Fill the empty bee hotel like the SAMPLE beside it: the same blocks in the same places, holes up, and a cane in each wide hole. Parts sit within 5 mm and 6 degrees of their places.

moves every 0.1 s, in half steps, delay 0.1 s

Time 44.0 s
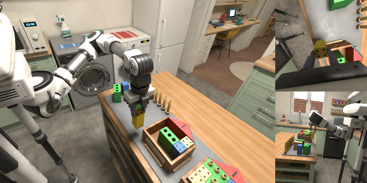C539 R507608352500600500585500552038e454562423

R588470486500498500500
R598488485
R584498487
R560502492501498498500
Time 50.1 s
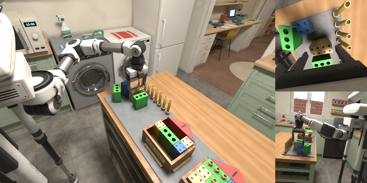C539 R504626415500600500586500551090e418581441

hold
R500508500
R499518498
R499526498
R502526499
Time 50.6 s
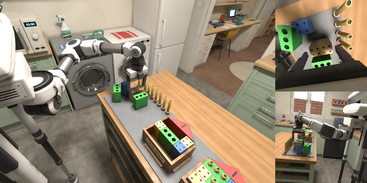C539 R504628415500600500586500551090e418582441

R502516499
hold
hold
hold
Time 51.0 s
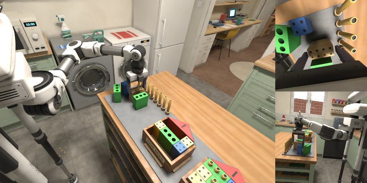C539 R505631415500600500586500551090e418583442

R500500500500502500478
hold
R500500500500500500500
hold
hold
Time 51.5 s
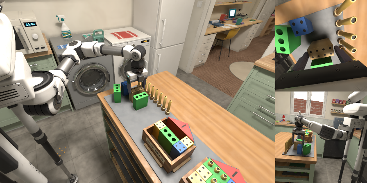C539 R505631415500600500586500550079e418583442

hold
R500490500
R500472500
R500442500
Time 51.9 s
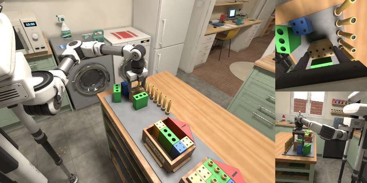C539 R505629415500600500586500550078e418582441

R500410500
R501394496500504500500
R504398484500510500500
R511420459500524500500
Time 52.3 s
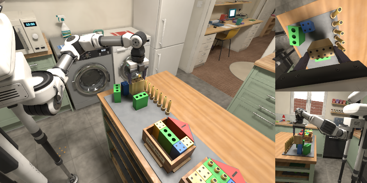C539 R505610414501600500588500548078e420573439

R520446427500540500500
R524472401502554499500
R528490385500564500500
R530498380500568500500
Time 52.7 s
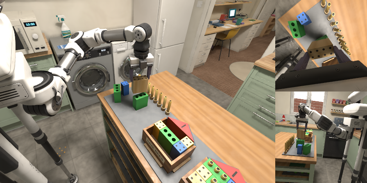C539 R510602396501600500599499515078e432569436

R532500377500570500500
R531500376500570500500
R529500376500570500500
R530500378498570501500
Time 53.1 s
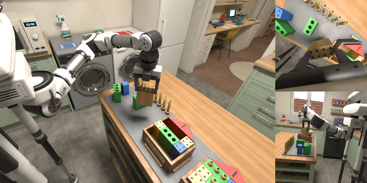C539 R516602371500600500594500466078e451570428

R530500378498568501500
R531500382500566500500
R529498389499562498500
R522498408499552498500
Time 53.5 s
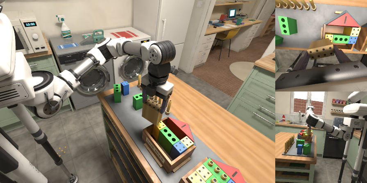C539 R523602347500600500569500427078e469570416

R516500435500538500500
R510506464500522500500
R504514484
R501518496
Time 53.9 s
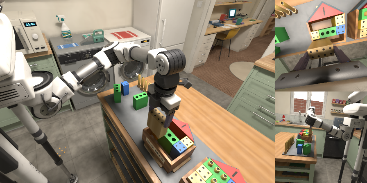C539 R525604338500600500554500416078e476571409

R500514500
R501508502
hold
hold
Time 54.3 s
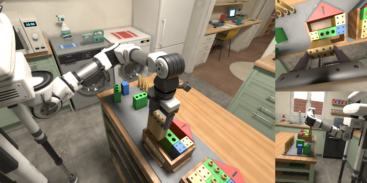C539 R525606338500600500554500416078e476572410

hold
R498500499
R498504499
R498508499
R500510500e497500503
R500510500e494492502
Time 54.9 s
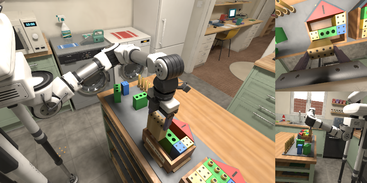C539 R525607337500600500554500416078e476573410

R502510499e492488502
R502510501e494492502
R503510503e495494504
R502510501e495496504
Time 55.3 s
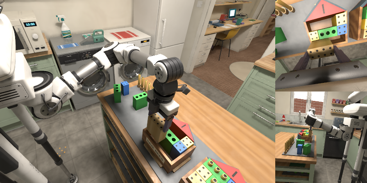C539 R525609338500600500554500416078e474571411

R500510500
R500512500
R500510500
R500506500
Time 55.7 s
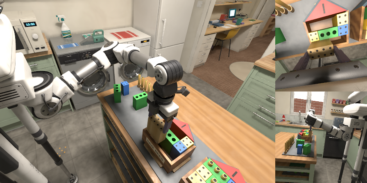C539 R525612338500600500554500416078e474571411

hold
hold
R500534500
R498570501
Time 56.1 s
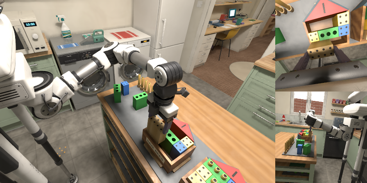C539 R525612338500600500554500416078e474572411

R497580503
R497564503
R498538501
R500518500
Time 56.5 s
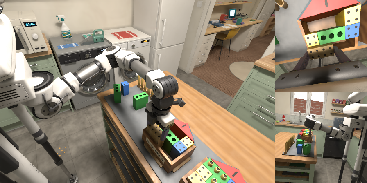C539 R525627338500600500554500416078e475579414

hold
R500502500
R500500500
hold
hold
R500500500500500500513
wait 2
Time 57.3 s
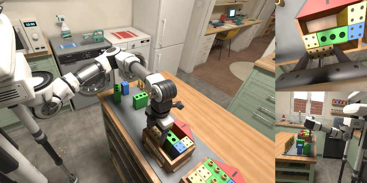C539 R525628338500600500554500416078e475579414

hold
hold
hold
R500490500
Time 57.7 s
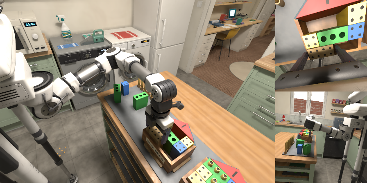C539 R525628338500600500554500416091e475579414

R500474500
R495464506500502500500
R491466517
R476476539500506500500
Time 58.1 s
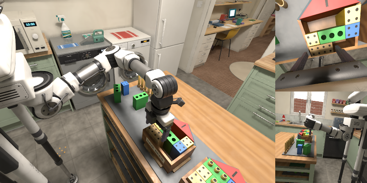C539 R524622340500600500553500415091e473577414

R461488564500510500500
R447496587500514500500
R439500602500516500500
R434500606500516500500e390500571
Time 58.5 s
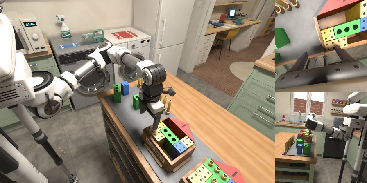C539 R514621355501600500546499411091e459579426

R434500606501516502500e379488564
R434500606501516502500e379500556
R434500606501518502500e376504546
R434502608500518500500e367500536
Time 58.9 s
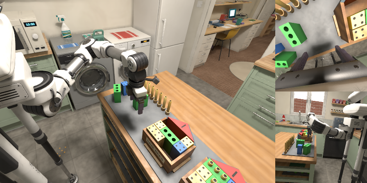C539 R500621377501600500535499406091e434579438

R434500608500516500500e370502525
R434500606501516502500e368492513
R434500606502516501500e376500504
R437498603502516501500e387514501
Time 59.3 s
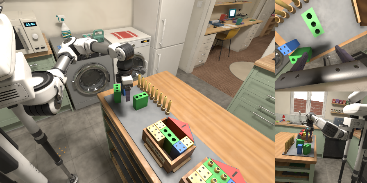C539 R487621398501600500524500403091e407578441

R441500595500516500500e405530497
R453502579500512500500
R467508556500508500500
R480514531502506501500
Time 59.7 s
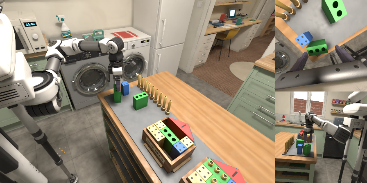C539 R477621415501600499515499401091e391584440

R491522513
R499522502
R502516499
R500508500
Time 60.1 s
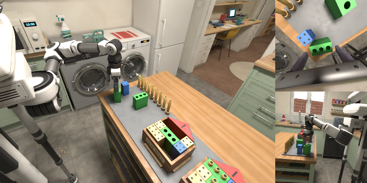C539 R476625416500600501514500401091e390586440

hold
R500500500
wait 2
R500510500
R500518500
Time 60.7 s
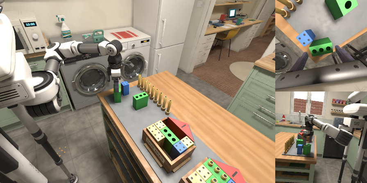C539 R476626416500600501514501401091e390587440

R500526500
R500524500
R499518498
hold
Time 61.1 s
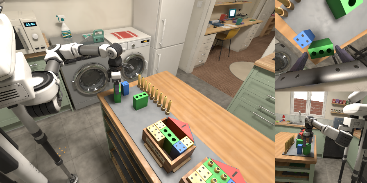C539 R475631416500600501514501401091e389589440

hold
hold
R501498502500500500477
hold
R500500500
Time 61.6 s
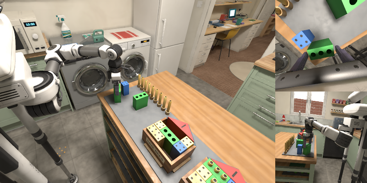C539 R475631416500600501514501401091e389589440

hold
hold
hold
hold
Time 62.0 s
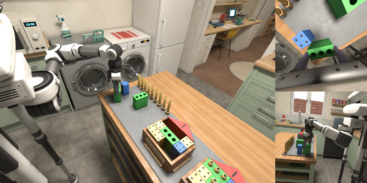C539 R475631416500600501514501401078e389589440

hold
R500488500
R500468500
R500438500e503462495
R500406500e497420484
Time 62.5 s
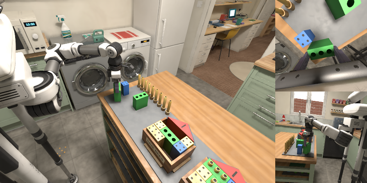C539 R476625416500600500514500401078e390586440

R503392497500498500500e500408479
R511398488e516424483
R529424470498496501500e539446490
R551454449498490501500e568456496
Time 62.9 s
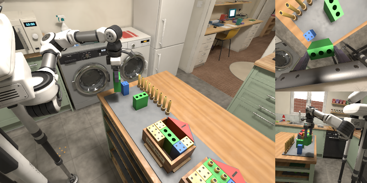C539 R478605414501600500515500401078e393570436

R572478428500486500500e594470501
R585494414500484500500e610470496
R591500408500484500500e614462484
R592500405500484500500e621468478
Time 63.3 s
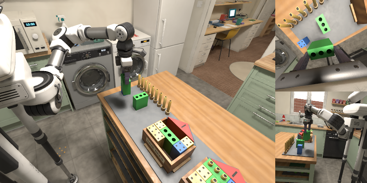C539 R494603398500600500526500403078e414563435

R592500405499482498500e627490476
R592500405499482498500e634510472
R595502406499482498500e628504459
R594500404500484500500
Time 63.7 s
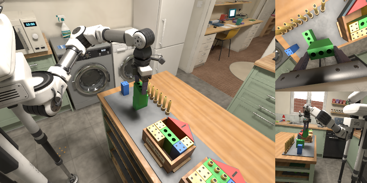C539 R513602378500600500537500407078e440562429

R592500405499484498500e617500439
R592500405499482498500e616514435
R590502410499482498500e604510429
R583502416500484500500e587500423
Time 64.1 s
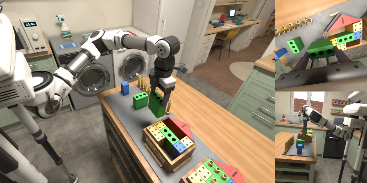C539 R532602359500600500548500412078e463562416

R567500432499488498500
R547500454499492498500
R527506477
R510514493
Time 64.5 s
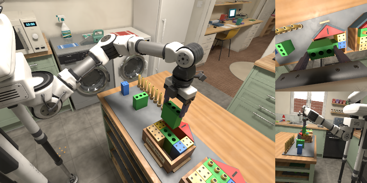C539 R542603349500600500554500416078e474562406

R502518499
R501514502
R501508502
R500504500
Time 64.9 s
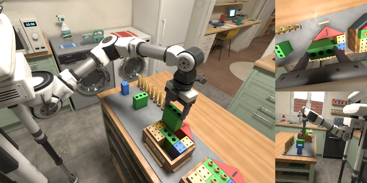C539 R543606349500600500554499416078e474564407

hold
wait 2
R500500500
R500504500
R499508498
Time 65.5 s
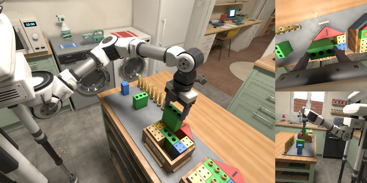C539 R543606349500600500554499416078e474564407

R499510498
R500508500
hold
hold
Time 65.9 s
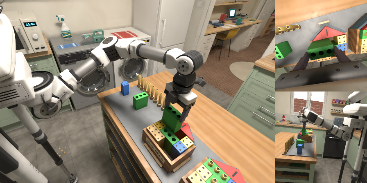C539 R543608349500600500554499416078e474565407

hold
R500526500
R500554500
R498574501
R496572501
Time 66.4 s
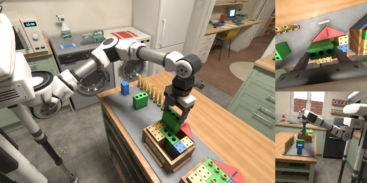C539 R543615349500600500553499416078e475569409

R495564504
R497552505
R499532502
R498516501
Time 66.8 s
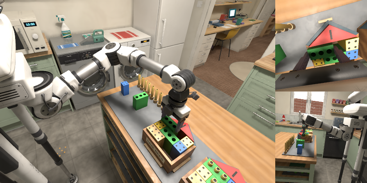C539 R542627349500600500554499416078e475573411

hold
hold
hold
R500502500500500500510
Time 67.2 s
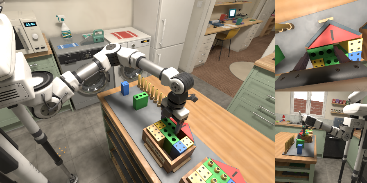C539 R542628349501600500553500415078e475574411

R500502500500500500508
hold
hold
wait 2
R500496500
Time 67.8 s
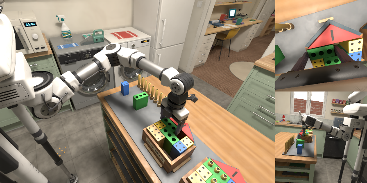C539 R542629349501600500554500416086e475574411

R500482500
R499466502
R493460511
R482468529
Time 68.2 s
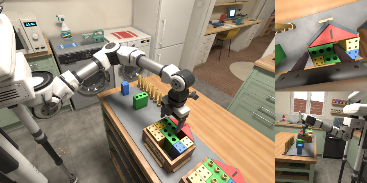C539 R541623350501600500554500416086e474571411

R462482555
R445494579
R435498597500502500500
R429500605
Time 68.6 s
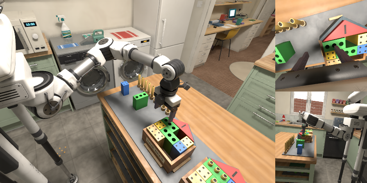C539 R531621364501600500553499415086e461570422

R428500608501502502500
R426500606501502502500
R428500606
R428500608500502500500e389510542
